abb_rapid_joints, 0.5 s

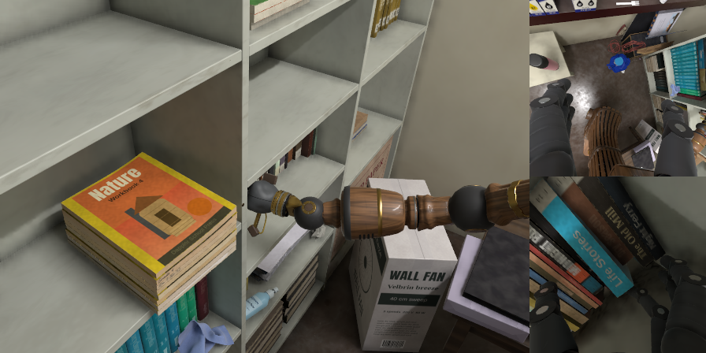R joints 17 38 57 -81 -20 64, 670 -729 154, 79 -61 -1, 50 64 58, 126, tips 0 -95 133, 23 68 146, 0 68 146, -23 17 147. L joints 29 108 127 -67 79 -27, 418 377 491, 39 -13 -91, 39 -87 29, 126, tips 0 76 145, 23 -74 147, 0 -74 147, -23 -74 147. Torso joints 622. Camera 765 151 861, -18 -77 -61, -98 20 3
T_ROB_R: MoveAbsJ [16.7,37.7,56.7,-80.6,-20.2,64.3], vmax, fine, tool0;
T_ROB_R: g_MoveTo 126.1;
T_ROB_R: Set_thumb [0.0,-95.3,132.9];
T_ROB_R: Set_index [23.0,67.9,146.3];
T_ROB_R: Set_middle [0.0,67.9,146.3];
T_ROB_R: Set_ring [-23.0,17.5,146.9];
T_ROB_L: MoveAbsJ [28.5,107.8,127.3,-66.7,79.4,-27.0], vmax, fine, tool0;
T_ROB_L: g_MoveTo 126.1;
T_ROB_L: Set_thumb [0.0,75.7,144.9];
T_ROB_L: Set_index [23.0,-74.1,146.5];
T_ROB_L: Set_middle [0.0,-74.1,146.5];
T_ROB_L: Set_ring [-23.0,-74.1,146.5];
Set_torso [621.8];

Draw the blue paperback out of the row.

T_ROB_R: MoveAbsJ [17.5,35.3,51.8,-100.9,-26.7,63.5], vmax, fine, tool0;
T_ROB_R: Set_thumb [0.0,-94.2,132.7];
T_ROB_R: Set_index [23.0,67.6,146.4];
T_ROB_R: Set_middle [0.0,67.6,146.4];
T_ROB_R: Set_ring [-23.0,7.0,142.0];
T_ROB_L: MoveAbsJ [27.4,110.0,127.2,-65.5,77.4,-27.6], vmax, fine, tool0;
